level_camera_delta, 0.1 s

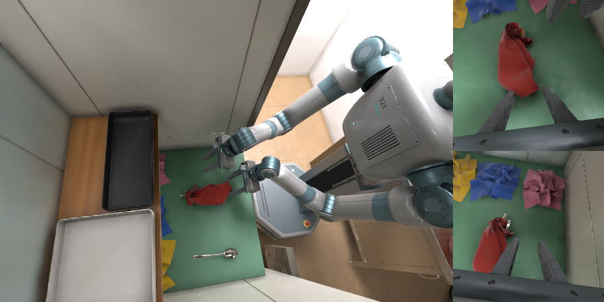R 17 919 336, -50 86 -7, -14 0 99, 44. L 139 1010 268, -47 88 -6, -14 -1 99, 66. Base. Camera 1850, 11 91 40, 99 -12 0

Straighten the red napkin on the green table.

R500500500 L498510501500500500500 B500500500
